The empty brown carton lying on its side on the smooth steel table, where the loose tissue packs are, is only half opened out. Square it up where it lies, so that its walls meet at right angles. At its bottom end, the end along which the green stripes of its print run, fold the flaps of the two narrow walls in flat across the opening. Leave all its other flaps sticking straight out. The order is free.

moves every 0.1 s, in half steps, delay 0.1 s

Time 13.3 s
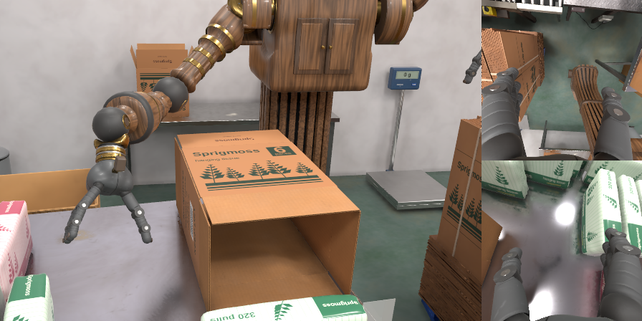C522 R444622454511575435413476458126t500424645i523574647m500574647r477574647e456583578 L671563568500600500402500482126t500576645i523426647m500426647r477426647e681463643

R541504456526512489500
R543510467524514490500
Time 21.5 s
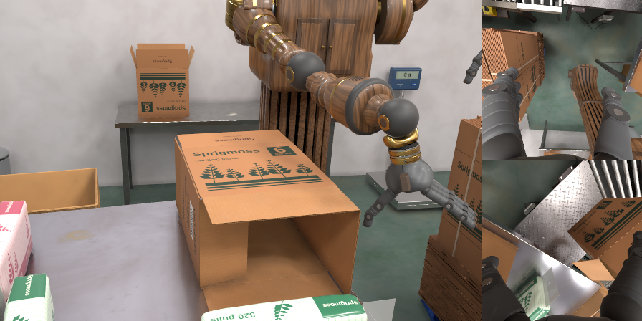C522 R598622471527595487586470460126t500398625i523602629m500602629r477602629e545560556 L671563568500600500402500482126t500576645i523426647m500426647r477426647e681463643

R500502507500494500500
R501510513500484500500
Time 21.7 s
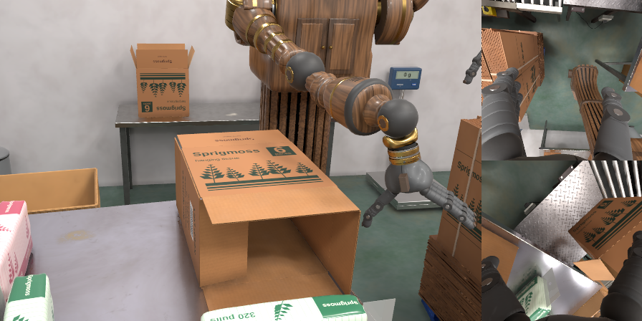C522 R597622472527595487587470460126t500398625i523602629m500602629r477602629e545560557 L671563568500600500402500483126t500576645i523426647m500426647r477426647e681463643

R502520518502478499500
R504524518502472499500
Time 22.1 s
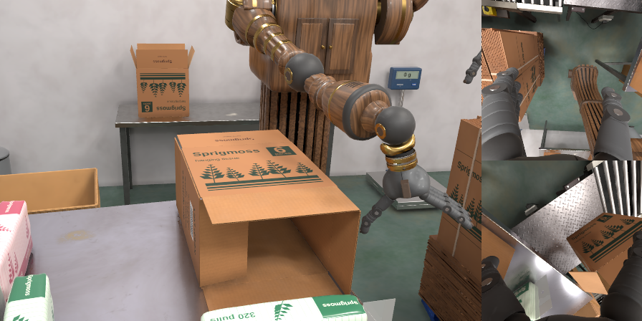C522 R598627476530595493592470477126t500398625i523602629m500602629r477602629e544561557 L671563568500600500402500482126t500576645i523426647m500426647r477426647e681463643

R499530522498472504500
R478536502487482510500
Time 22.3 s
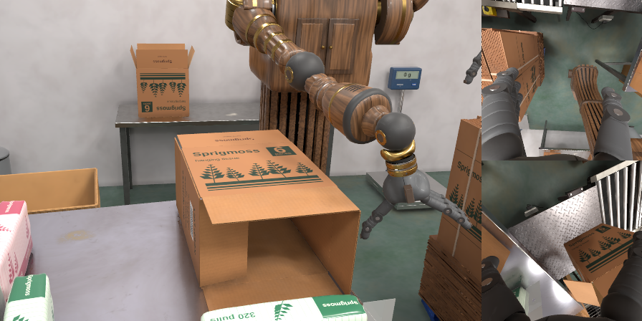C522 R599630478530595497595470489126t500398625i523602629m500602629r477602629e545560556 L671563568500600500402500482126t500576645i523426647m500426647r477426647e681463643

R466544490483488515500
R461544486485492518500
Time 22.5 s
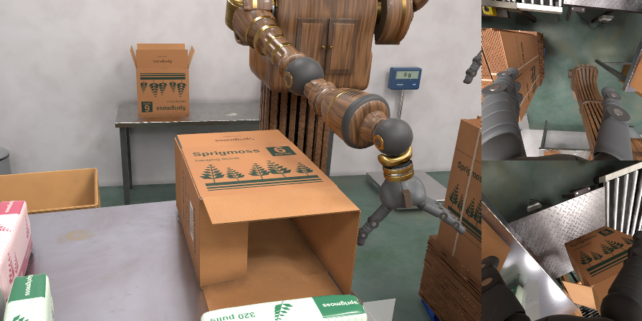C522 R596635478526596494596474496126t500398625i523602629m500602629r477602629e545564558 L671563568500600500402500482126t500576645i523426647m500426647r477426647e681463643

R459542487488496519500
R458540493492498517500
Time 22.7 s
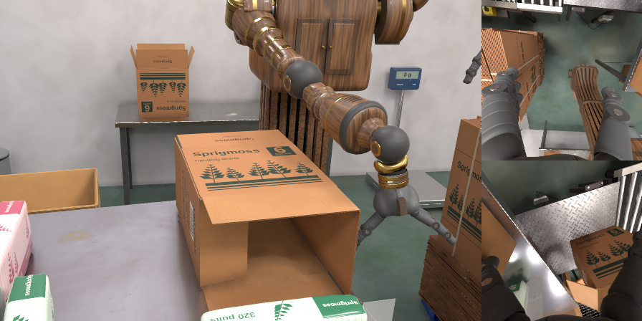C522 R592640476519598489598481500126t500398625i523602629m500602629r477602629e544566559 L671563568500600500402500482126t500576645i523426647m500426647r477426647e681463643

R457538498494498518500
R457536503495500519500
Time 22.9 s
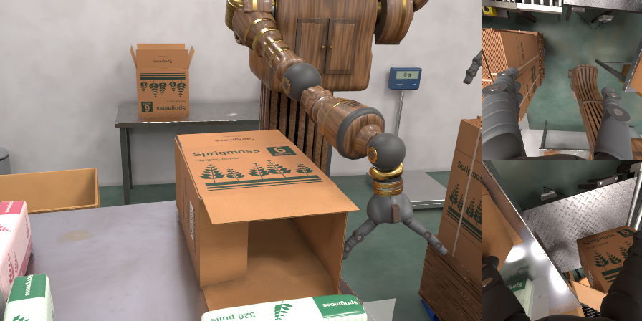C522 R587644476513598487599487501126t500398625i523602629m500602629r477602629e544568559 L671563568500600500402500482126t500576645i523426647m500426647r477426647e681463643

R459534509497502518500
R462530514500506516500
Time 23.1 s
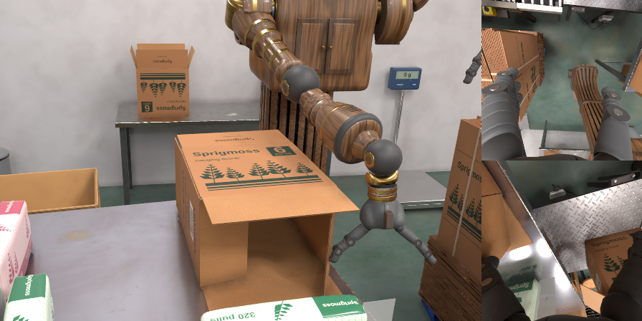C522 R582648476506599485600494501126t500398625i523602629m500602629r477602629e543569560 L671563568500600500402500482126t500576645i523426647m500426647r477426647e681463643

R467524518505508516500
R470516521507510515500
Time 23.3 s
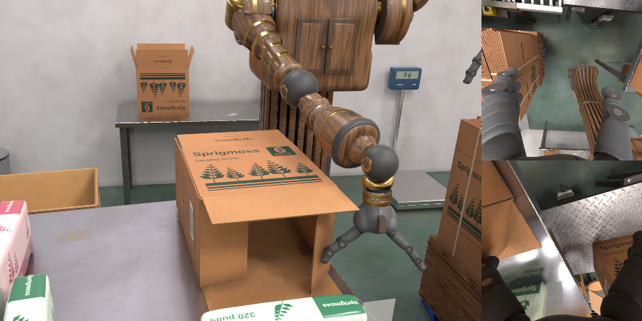C522 R578651478499599486600500498126t500398625i523602629m500602629r477602629e543572561 L671563568500600500402500482126t500576645i523426647m500426647r477426647e681463643

R476510522507512512500
R484506524510514508500
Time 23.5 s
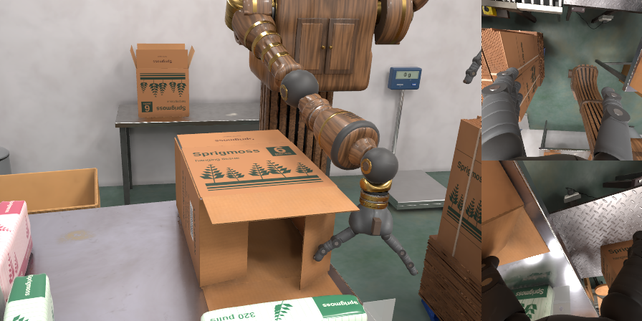C522 R574653480494599489600506495126t500398625i523602629m500602629r477602629e543573561 L671563568500600500402500482126t500576645i523426647m500426647r477426647e681463643

R491500520509514504500
R497498518507514500500
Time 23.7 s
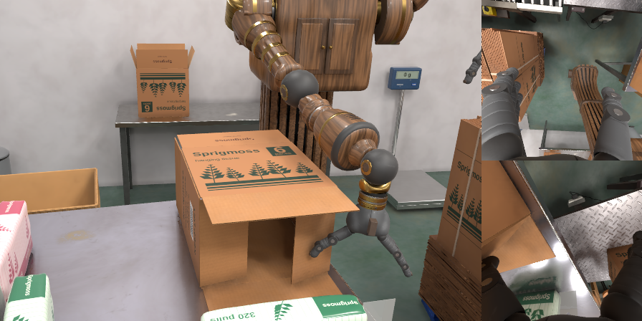C522 R573654483491599493599509489126t500398625i523602629m500602629r477602629e543573561 L671563568500600500402500482126t500576645i523426647m500426647r477426647e681463643

R499500514506512499500
hold
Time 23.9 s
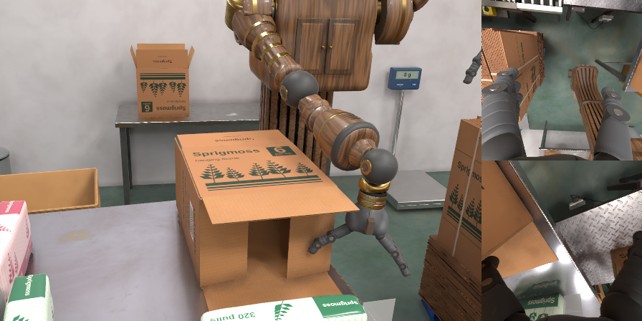C522 R573654485491599496598509485126t500398625i523602629m500602629r477602629e543573562 L671563568500600500402500482126t500576645i523426647m500426647r477426647e681463643

hold
hold
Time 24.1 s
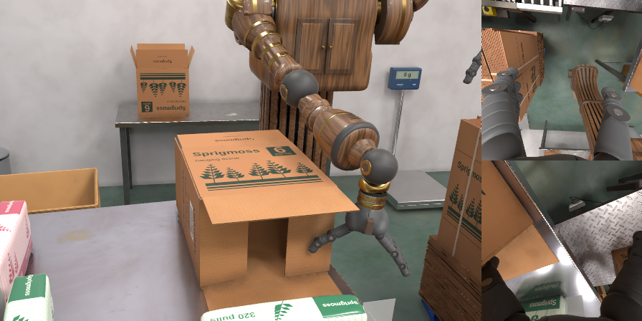C522 R573654485491600497598508483126t500398625i523602629m500602629r477602629e543573561 L671563568500600500402500482126t500576645i523426647m500426647r477426647e681463643

hold
R517482494499504494500t500508507i500490505m500491505r500491505
R535466488499508487500t500512510i500487508m500487508r500487508
